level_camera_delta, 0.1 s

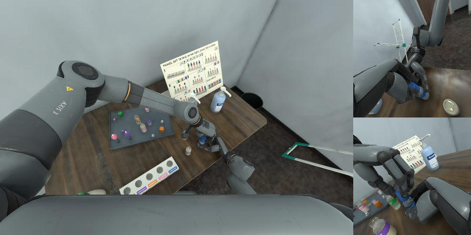R 138 688 290, -89 40 24, 26 0 97, 22, tips 16 26 123, 25 64 125, 6 64 124, -13 42 57. L 134 634 286, -3 100 1, -99 -3 13, 14, tips 17 -31 123, 25 -60 124, 6 -63 124, -14 -43 56. Base. Head 0 57. Camera 727, 0 84 55, 100 0 0

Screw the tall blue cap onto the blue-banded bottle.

R499501500500500500485t504536486i498479492m500483492r500500500 L498502500500542500486t505467485i499516493m500517492r500500500 B500500500
